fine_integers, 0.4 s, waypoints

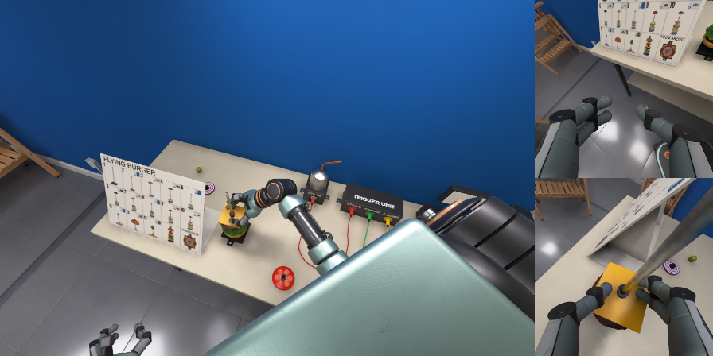R 511 -123 1010, 43 55 -71, 90 -36 25, 30, tips 0 -25 146, 12 21 146, -12 23 147. L 320 240 1046, 73 0 -69, -26 -93 -27, 32, tips 0 25 146, 12 -24 147, -12 -24 147. Base. Head -30 52. Camera 116 -37 1700, 53 -31 -79, -50 -87 0
51060,-12297,100959,-21895,-16369,-10743,2960,0,-2471,14615,1152,2051,14632,-1151,2349,14686,32045,23987,104632,-27047,5294,-11704,3173,0,2475,14565,1152,-2407,14654,-1152,-2407,14655,0,0,0,-5229,9072

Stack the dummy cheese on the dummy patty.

50584,-14343,102717,-21896,-16377,-10741,3404,0,-2598,14550,1152,2352,14666,-1151,2424,14684,32074,23977,104629,-27045,5294,-11705,3208,0,2495,14572,1152,-2456,14653,-1152,-2456,14653,8,-4,0,-5234,9072
